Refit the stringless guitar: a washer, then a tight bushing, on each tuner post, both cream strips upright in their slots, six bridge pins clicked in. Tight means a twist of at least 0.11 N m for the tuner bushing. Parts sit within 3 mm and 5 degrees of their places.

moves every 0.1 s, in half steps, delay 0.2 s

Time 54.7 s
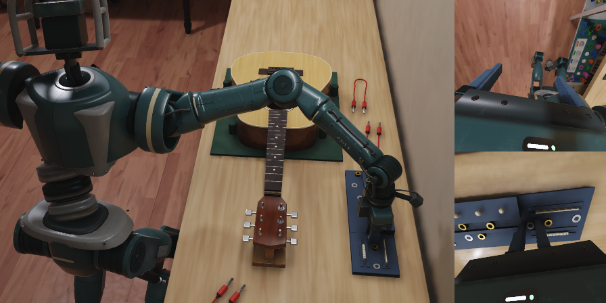C540 R588772497500600500503500400021e535692544 L356692646499600500596501472110e301661601

hold
R500500500
R500502500
hold
hold
R500500500500500500497
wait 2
R500500500500500500497
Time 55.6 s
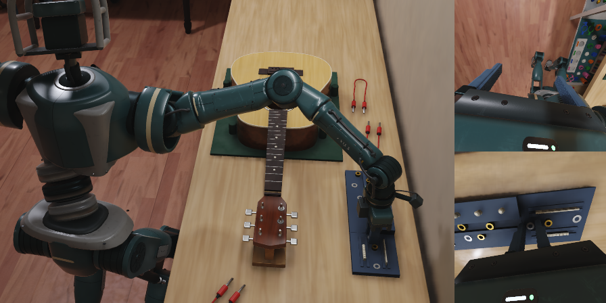C540 R588772497500600500503500400018e535692544 L356692646499600500596501472110e301661601

hold
R500500500500500500497
hold
hold
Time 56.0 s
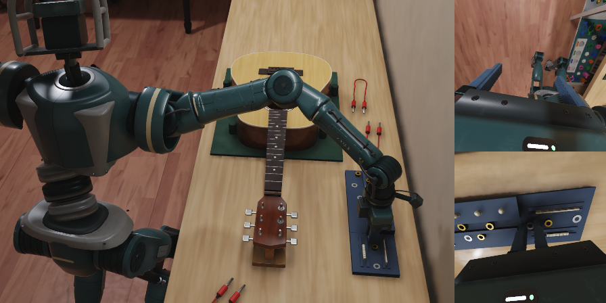C540 R588772497500600500503500400015e535692544 L356692646499600500596501472110e301661601

R500500500500500500496
R500500500500500500509
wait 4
R500484500
R496468499
R475458495
R449456487e481454518
R428454483e475444519
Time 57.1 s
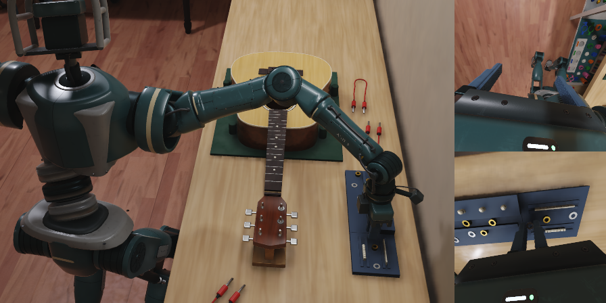C540 R586767496500600500503500400015e534689546 L356692646499600500596501472110e301661601

R417452479e473446521
R412452478e473450519
R410456476e472454515
R408458476e479468520
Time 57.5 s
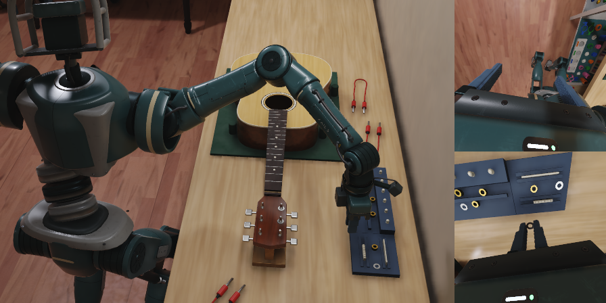C540 R569756492501600500503500400015e528676551 L356692646499600500596501472110e301661601

R410458476e486482523
R410460476
R408464476
R412472478
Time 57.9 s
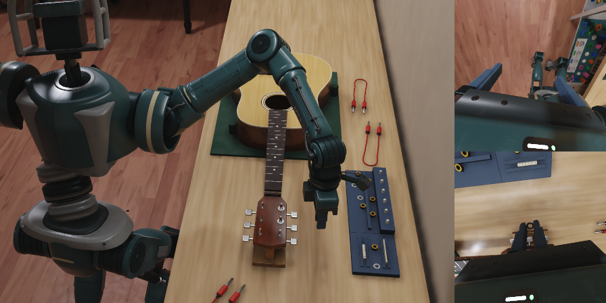C540 R549747487501600500503500400015e524670554 L356692646499600500596501472110e301661601

R421480480
R440494485e499496496
R464504490e510512500
R483506495e510514500
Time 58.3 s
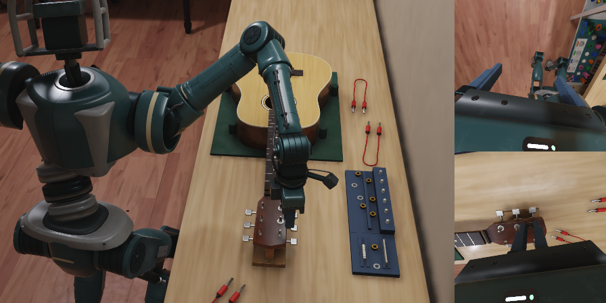C540 R532743482501600500503500400015e521666554 L356692646499600500596501472110e301661601

hold
hold
hold
R502512500
R500520500
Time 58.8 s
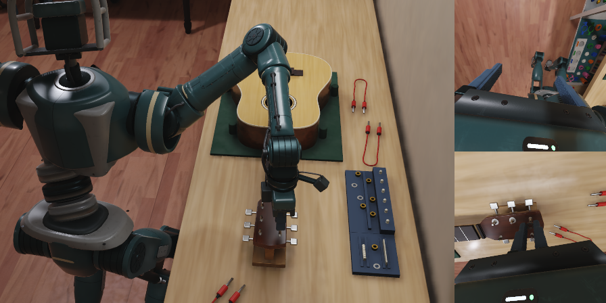C540 R529744482500600500503500400015e522668554 L356692646499600500596501472110e301661601

R500520500
R500516500
R500516500
R500514500
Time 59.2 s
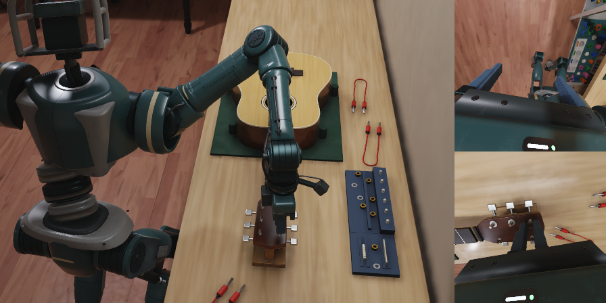C540 R530747482500600500503500400015e523669553 L356692646499600500596501472110e301661601

R500512500
R500510500
R500508500
R500508500
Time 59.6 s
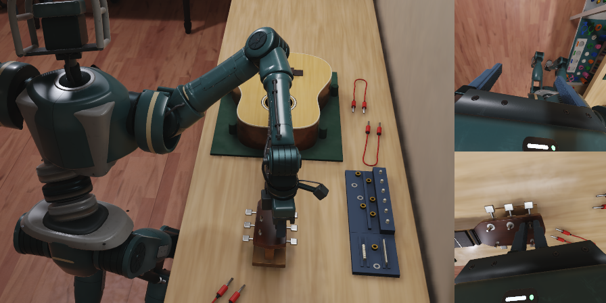C540 R530750482500600500503500400015e524670553 L356692646499600500596501472110e301661601

R500506500
R500504500
R500504500
hold
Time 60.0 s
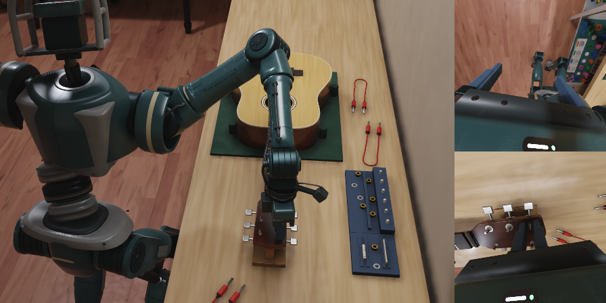C540 R530752482500600500503500400015e524670552 L356692646499600500596501472110e301661601

hold
hold
R500500500500500500510
R500500500500500500506
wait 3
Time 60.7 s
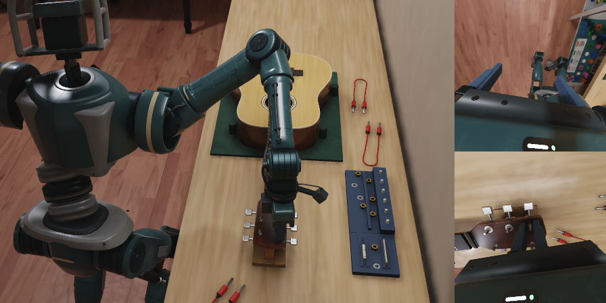C540 R530752482500600500503500400015e524670552 L356692646499600500596501472110e301661601

hold
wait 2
R500492500
R500484500
R500474500
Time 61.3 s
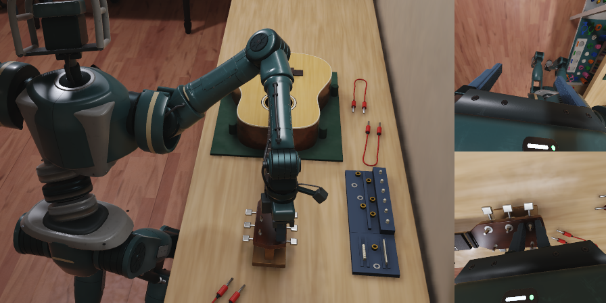C540 R530752482500600500503500400021e524670552 L356692646499600500596501472110e301661601

R506470499
R528476495
R554484494
R578498492500502500500
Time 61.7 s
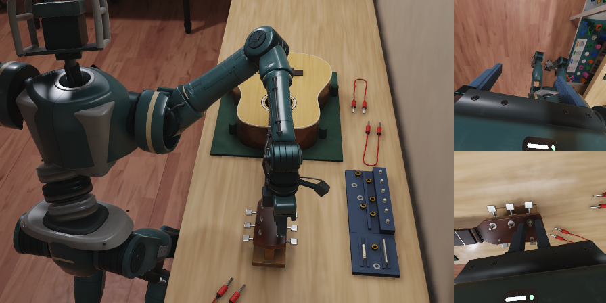C540 R532746481500600500503500400021e524670553 L356692646499600500596501472110e301661601

R592510489500504500500
R594522489500506500500
R593526487500508500500e520534466
R594528489500508498500
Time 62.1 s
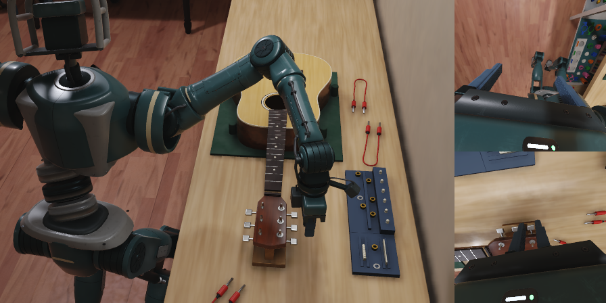C540 R551747479499600500500500400021e528676549 L356692646499600500596501472110e301661601

R592530489500508498500
R592534489500508498500
R589536488500506498500e525572457
R581538489500506498500
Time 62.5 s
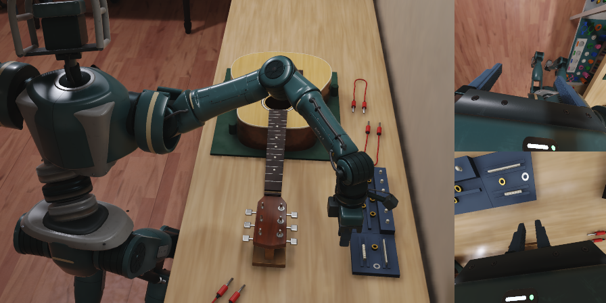C540 R571754477499600500494500400021e533687541 L356692646499600500596501472110e301661601

R569540489500506498500
R548534493e508558464
R528526497500504498500
R514514497500502498500
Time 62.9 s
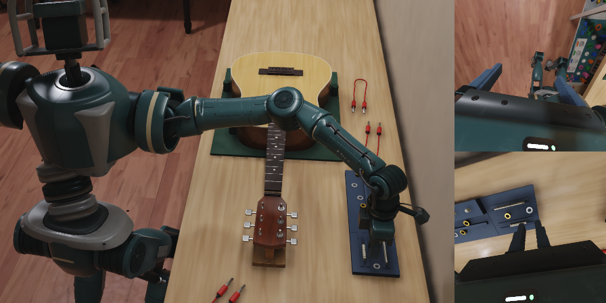C540 R585762475499600500490500400021e536702531 L356692646499600500596501472110e301661601

hold
hold
hold
R500518498
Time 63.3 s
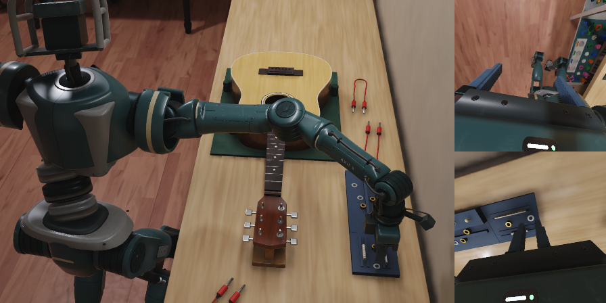C540 R587764475500600500489500401021e536704530 L356692646499600500596501472110e301661601

R500536498
R500538498
R500526500
R500516500
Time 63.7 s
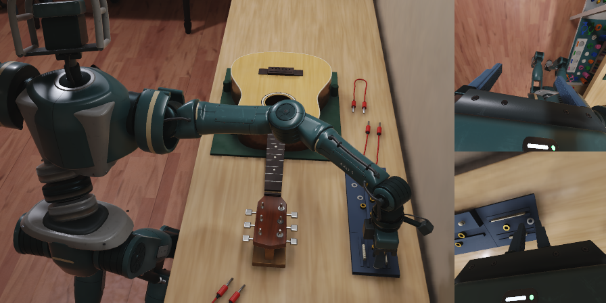C540 R587770474500600500489500401021e536706529 L356692646499600500596501472110e301661601

R500510498
R500506500
R500504500
hold
